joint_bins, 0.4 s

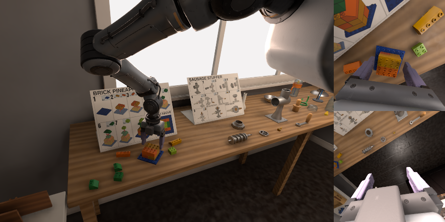R joints -24 134 32 114 -71 35 142, 428 -345 544, 0 0 -100, 0 -100 0, 94. L joints 43 55 -82 85 -55 -22 -93, 387 366 60, 0 0 -100, -42 -91 0, 79. Torso joints 698. Base. Camera -302 386 595, 88 -10 -46, -9 -99 5

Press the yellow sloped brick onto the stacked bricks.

128 128 128 128 128 128 128 255 134 94 142 109 105 117 234 215 128 128 128 128
